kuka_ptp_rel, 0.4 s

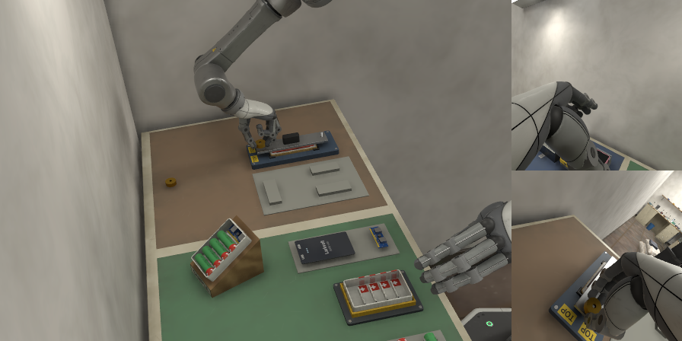R joints 27 76 -69 48 -75 87 -10, 326 -683 50, -1 0 -100, -94 33 0, 19, tips 15 30 134, 25 66 135, 7 65 134, -11 44 66. L joints 18 25 -38 127 -15 -59 90, 611 67 340, 53 -61 -59, -85 -35 -40, 104, tips 9 10 133, 25 -112 135, 7 -113 135, -11 -113 131. Torso joints 915. Base. Camera 1149 425 944, -48 -66 -58, -76 64 -10

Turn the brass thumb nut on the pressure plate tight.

R: PTP_REL {A1 -10.60, A2 -2.11, A3 10.60, A4 -9.70, A5 24.34, A6 -0.83, A7 27.99}
R: GRIP(4.4)
R: SET_ring({ring_x 0.0, ring_y 1.5, ring_z -4.6})
